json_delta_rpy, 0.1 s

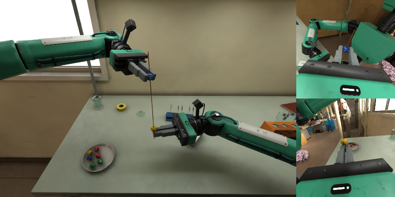R 472 -25 129, -18 98 -4, 98 18 4, 4. L 497 4 331, -76 -62 -21, -65 74 18, 19. Base. Head 1 35. Camera 144 0 500, 82 1 -57, 1 -100 0

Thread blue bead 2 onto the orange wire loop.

{"right": {"grip": 0.00}, "left": {"position": {"x": -3.6, "y": -1.3, "z": -18.2}, "rotation": {"roll": 0.4, "pitch": -0.8, "yaw": 0.0}, "grip": 0.14}}
